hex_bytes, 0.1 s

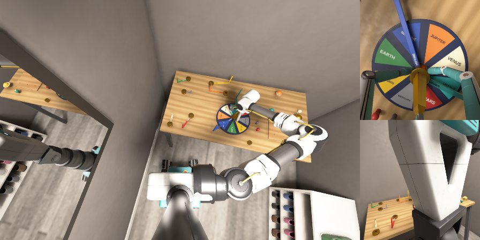R 422 1102 457, 0 100 0, 25 0 97, 44, tips 0 -28 198, 23 13 199, -27 15 199. Base. Camera 1927, -1 93 36, 100 1 0

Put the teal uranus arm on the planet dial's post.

7E18266AE800800800B448007BD80183781C8007D5819800800800800
